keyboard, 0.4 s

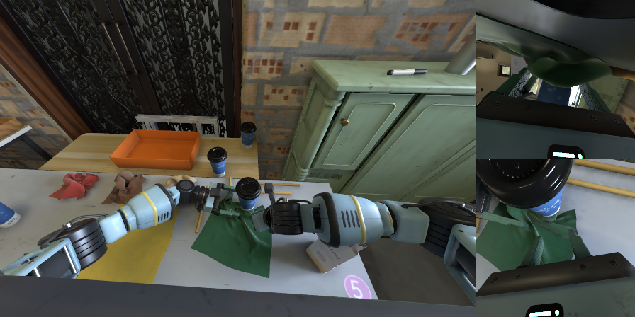R 80 558 260, -18 88 43, 91 -1 41, 50. L -6 582 331, 96 27 -6, 6 0 100, 100. Base. Head 3 45. Camera 628, 0 71 71, 100 0 0

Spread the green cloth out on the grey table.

R> d9 w9 k1 q8 l1 x6 L> d8 f1 w2
